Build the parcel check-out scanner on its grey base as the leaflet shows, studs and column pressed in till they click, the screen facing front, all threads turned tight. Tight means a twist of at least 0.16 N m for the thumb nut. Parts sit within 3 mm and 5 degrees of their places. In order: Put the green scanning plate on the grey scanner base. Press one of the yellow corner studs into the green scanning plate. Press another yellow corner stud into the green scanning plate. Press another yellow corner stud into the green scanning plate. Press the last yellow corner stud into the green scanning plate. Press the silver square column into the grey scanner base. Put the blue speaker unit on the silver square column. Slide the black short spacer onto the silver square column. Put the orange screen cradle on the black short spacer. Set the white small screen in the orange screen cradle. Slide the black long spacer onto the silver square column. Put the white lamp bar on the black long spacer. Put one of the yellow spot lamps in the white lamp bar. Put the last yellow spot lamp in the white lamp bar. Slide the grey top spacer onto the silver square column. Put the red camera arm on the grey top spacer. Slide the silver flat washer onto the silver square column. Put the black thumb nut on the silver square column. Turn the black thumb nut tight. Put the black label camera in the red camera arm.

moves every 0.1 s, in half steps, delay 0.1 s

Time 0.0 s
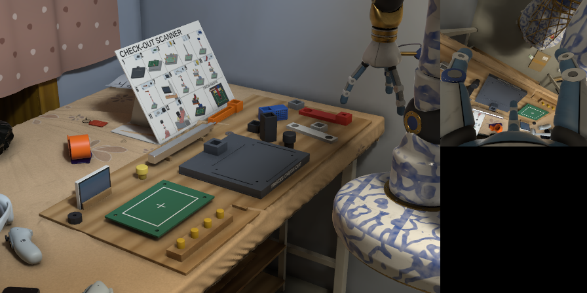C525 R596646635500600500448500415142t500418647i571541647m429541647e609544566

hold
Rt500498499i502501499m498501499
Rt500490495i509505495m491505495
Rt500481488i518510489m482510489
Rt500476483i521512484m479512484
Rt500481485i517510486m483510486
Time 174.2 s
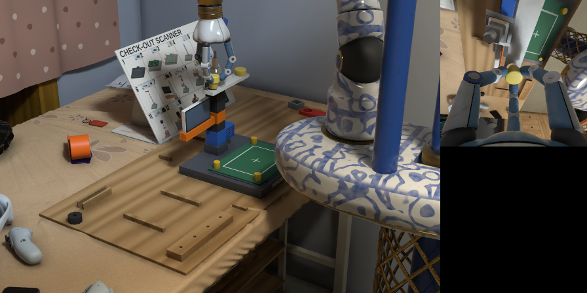C525 R497638655503600496565495424025t500480646i518510646m482510646e566538644

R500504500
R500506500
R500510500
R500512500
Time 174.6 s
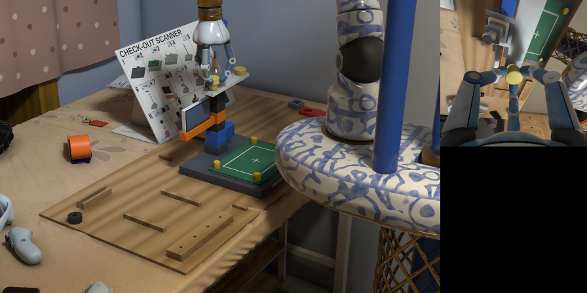C525 R497639655503600496565495425025t500480646i518510646m482510646e566538645

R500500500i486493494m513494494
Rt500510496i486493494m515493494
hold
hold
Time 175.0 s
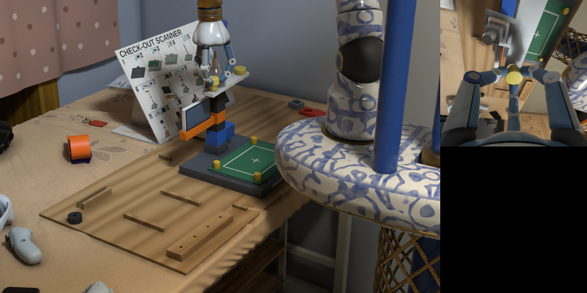C525 R497639655503600496565495425025t500479646i518510646m482510646e565538645

Rm515493493
hold
Rt500511495i484492492m516493492
R500502500t500510496i486493494m514494493
R500506500m515493493
R500510500500498500500t500509496i487494494m512495494
R500514500t500510495i486493493m514494493
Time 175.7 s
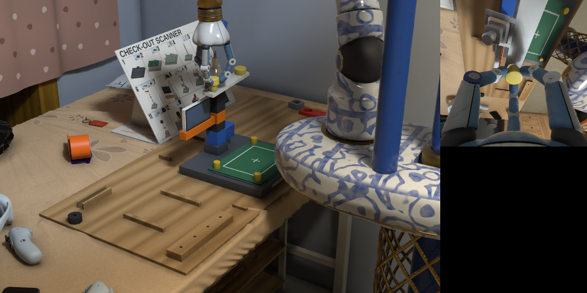C525 R496639655503600496565495425025t500480646i518510646m483510646e565538645

R500500500500500500500t500512495i484492493m516493492
Rm517493492
hold
Rt500512495i483491492m517492492
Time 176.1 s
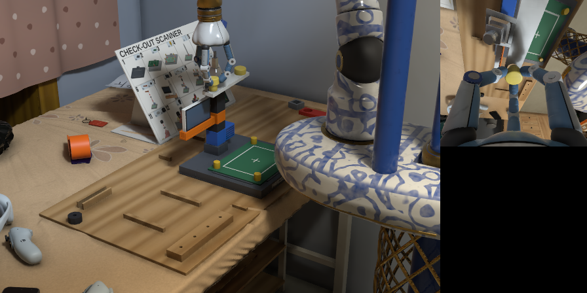C525 R496639655503600496566495425025t500480646i518510646m483511646e565538645

hold
hold
R502500499
R503498501501500502500
R503496501504500507500
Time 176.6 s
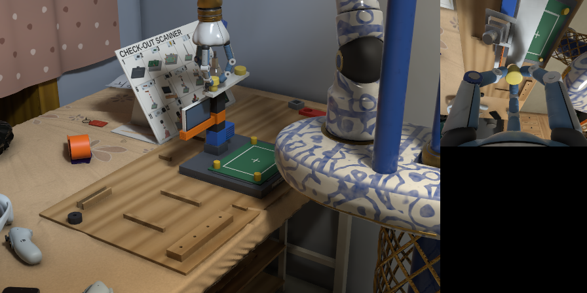C525 R497639655503600496566495425025t500480646i518510646m483511646e565538645

R501496502503500510500t500510495i485492493m514493493
R500498500504500507500t500508497i488494495m512494495
R500500500
hold
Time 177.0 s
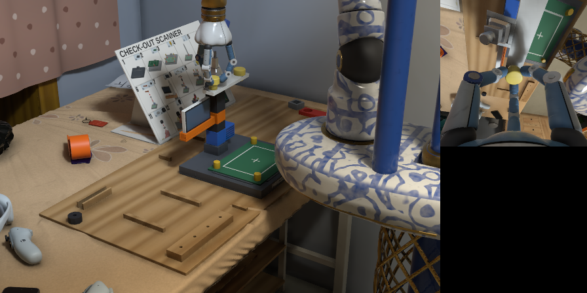C525 R497639655498600499566501425025t500480646i518511646m483511646e567536642

hold
hold
hold
R500504500
R500508500502500499500
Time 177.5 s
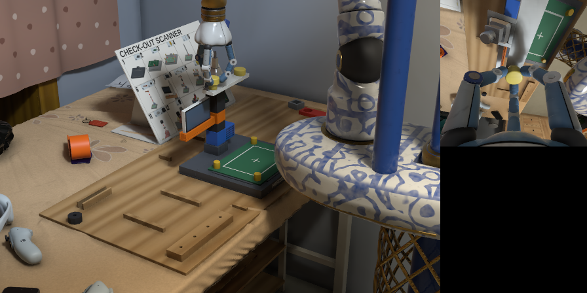C525 R497639655498600499566501425025t500480646i518511646m483511647e567536642

R500510500502500496500
R498510501
R498512501501500497500
R500510500502500496500
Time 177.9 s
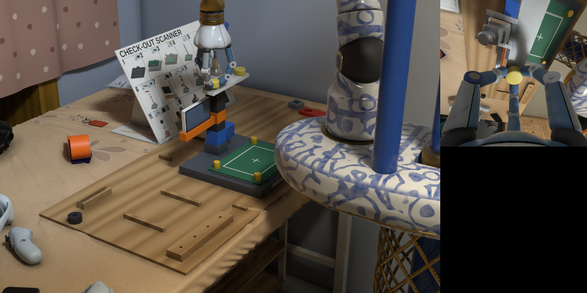C525 R496641656500600500566500425025t500480646i518511646m483511647e566537643

R500506500
hold
hold
hold
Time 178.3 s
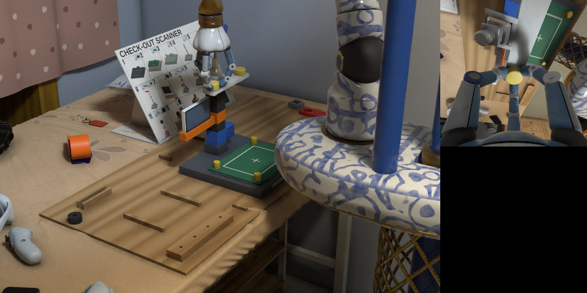C525 R496642656501600501566500425025t500480646i518511646m483511647e564538644

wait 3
Rt500504498i493497497m506497497
Rt500499500i499500500m501500500
Ri501500500m499500500
Rt500499500i502501500m499501500
Rt500498500m498501500
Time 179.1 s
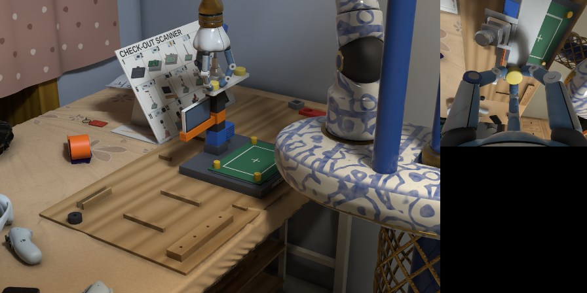C525 R496642656501600501566500425028t500478646i519511647m481511647e565538644

Rt500497500i502501500m498501500
Rm498501500
Rm498501500
Rt500499500
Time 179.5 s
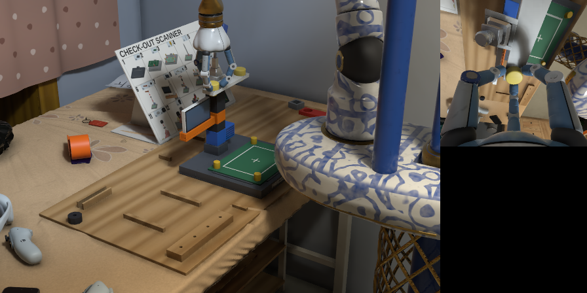C525 R496642656501600501566500425034t500475646i522513647m479513647e565538644

Rt500499500
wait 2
R500496500
R500488500
R501470502500506500500
R502448503500516500500t500497500i503501499m498501499
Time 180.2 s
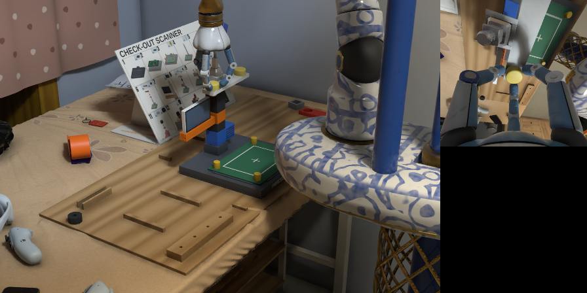C525 R496641656501600501566500425035t500474646i522513647m478513647e565537643

R506424510500536500500t500494500i506503499m495503499
R510408522501556502500i505503500
R523412542503574501500m496502500
R533428564502586499500
